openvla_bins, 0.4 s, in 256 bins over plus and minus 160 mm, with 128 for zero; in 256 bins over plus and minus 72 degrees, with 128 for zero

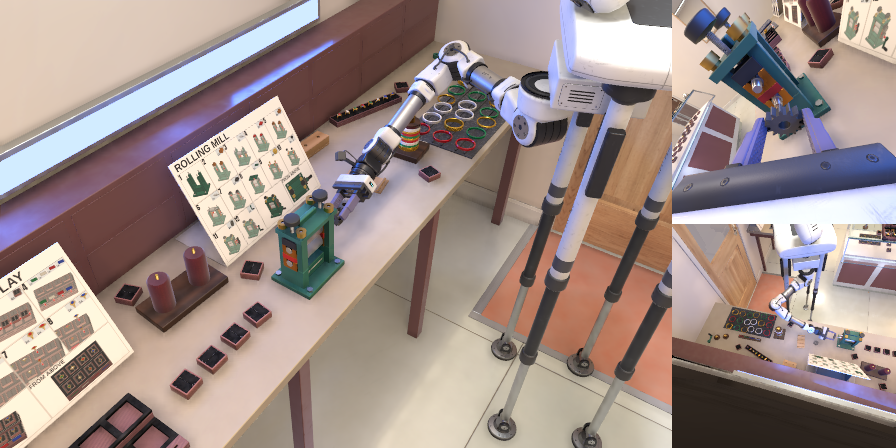R 1 -27 1559, -51 77 -38, -67 -8 74, 48. Base. Camera 1110, 0 -75 -66

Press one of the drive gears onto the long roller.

131 131 127 125 121 126 87 128 128 128
